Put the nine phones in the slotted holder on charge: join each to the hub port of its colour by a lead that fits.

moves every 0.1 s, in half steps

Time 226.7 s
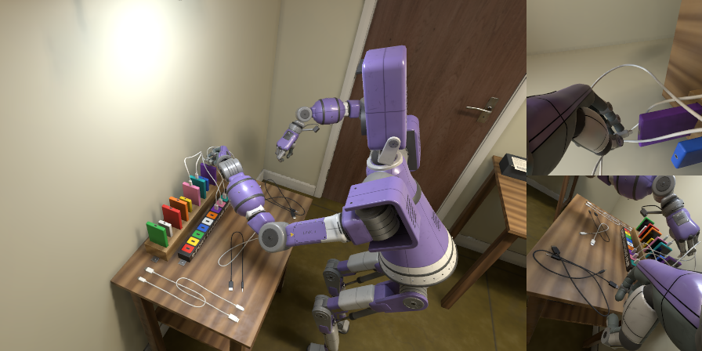C541 R545732542498600498433497426013t517528607i517567607m506543574r490540566e632671564 L463714513422547541458509410001t515460624i524444625m506444625r490457556e529706412

hold
hold
hold
L499506498
L499512498
L499514498
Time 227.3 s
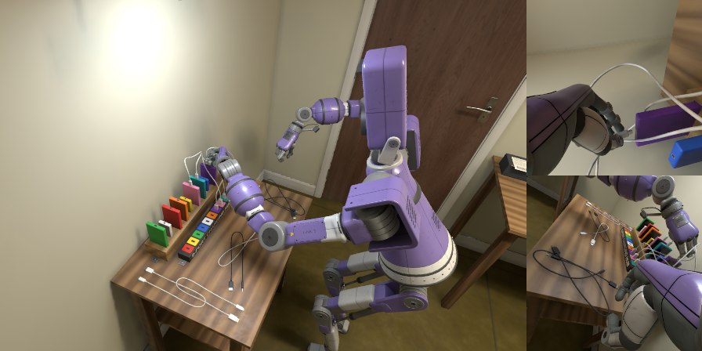C541 R545732542498600498433497426013t517528607i517567607m506543574r490540566e632671564 L462715513422547541458509410001t515460624i524444625m506444625r490457556e529706413

L500510500
L498506501
L496504501
L498504501502500508500
L500506500505500517500
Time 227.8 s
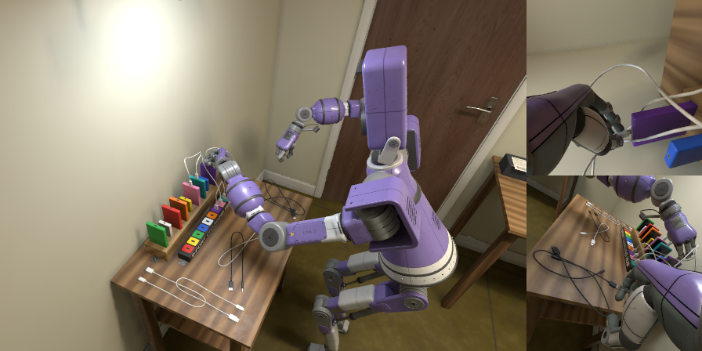C541 R545732541498600498433497426013t517528607i517567607m506543574r490540566e632671564 L462716514421545541458509410001t515460624i524444625m506444626r490457556e529707413

L505510496509500524500
L509512495511500526500
L507510496
L501508498502500508500
hold
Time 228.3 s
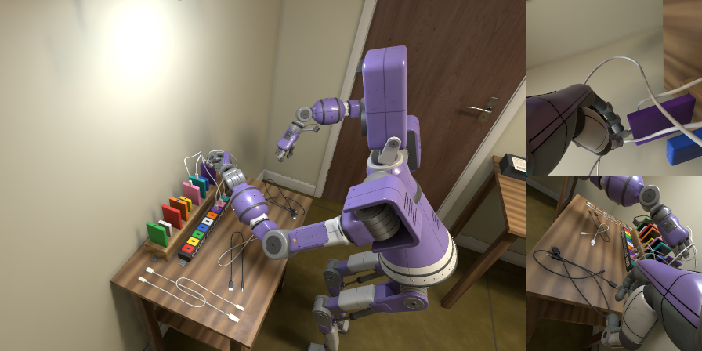C541 R545732541498600498433497426013t517528607i517567607m506543574r490540566e632671564 L463717513415530544456508410001t515460624i524444625m506444625r490457556e532712409

hold
hold
hold
L496506501t504473487i497512495m499514492
L494506502t505466482i496516493m499518490
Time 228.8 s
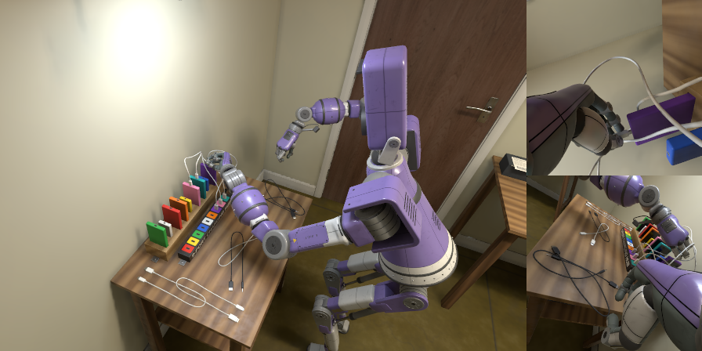C541 R545732541498600498433497426013t517528607i517567607m506543574r490540566e632671564 L463717513415529544456508410001t514460624i524444625m505444625r490457556e532712409

L496506499501500498500t505465481
L497506497503500497500i497517493
L497510497507500494500
L495514497509500493500
Lt506465481m498519490
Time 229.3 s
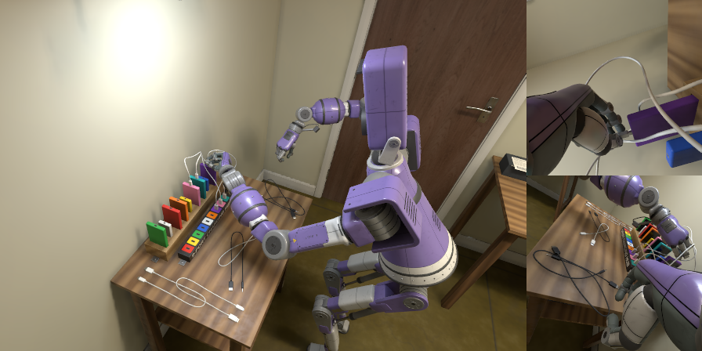C541 R545732541497600498433497426013t517528607i517567607m506543574r490540566e632671564 L463717513416529546456513411000t514460624i526446625m507444626r490457556e532711409

hold
hold
L497512497499500496500t507461477i494518491m498521487
L496514495501498496500t507458474i494519490m498523486
L496516495503498495500t508458473i495520490
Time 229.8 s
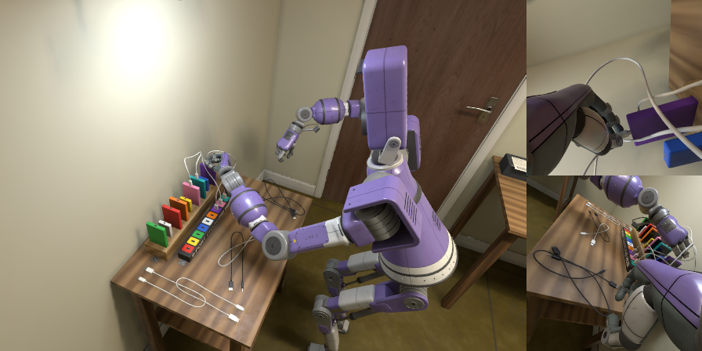C541 R545732541497600498433497426013t517528607i517567607m506543574r490540566e632671564 L462717512416530546457516411000t514460624i522445625m507445626r490457556e532712408

L497518497503500495500i497522489
L495522495501500496500t508458473
L495526495501500496500
L494526493
hold
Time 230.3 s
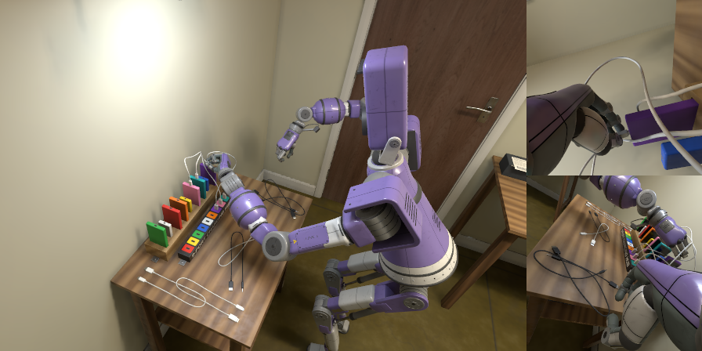C541 R545732541497600498433497426013t517528607i517567607m506543574r490540566e632671564 L462718512417530547457520412000t514459623i525444625m507444626r490457556e532712407

L494520493497500497500
L494520493
hold
L495520495
L495520497
hold
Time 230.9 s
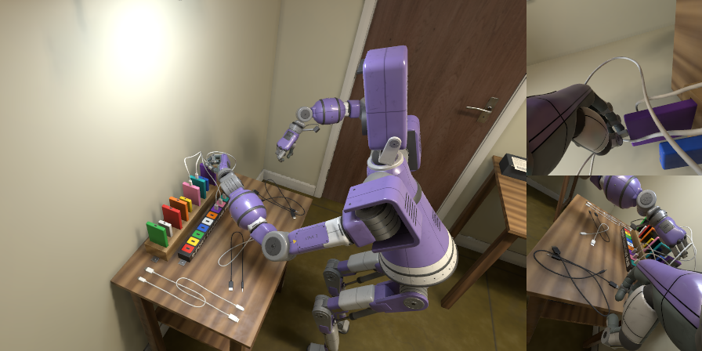C541 R545732541497600498433497426013t517528607i517567607m506543574r490540566e632671564 L462718512417530547457521412000t515459623i525444625m507444626r490457556e532711407

hold
L495522495
L495524495
hold
L495522495t507459475i494521490
L495516495t505469484i496515493m498517490r500501502
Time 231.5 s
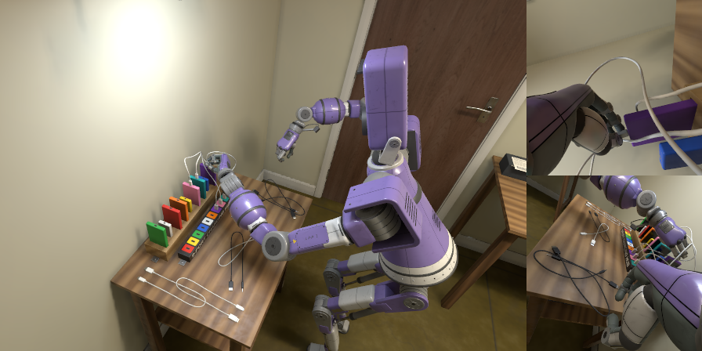C541 R545731541497600498433497426013t517528607i517567607m506543574r490540566e632671564 L462718512417530547457521412000t514459623i525444625m507444626r490457556e532711407

L495508495t502491496i498504498m499504497r500501505
L495504495t501507500i499496500m500495499r500501507
L497500497t500510501i500495500m499495499r500500507
L497498497t500511501i499495500m500495499r500501505
L499498498t500506501m499497500r500501504
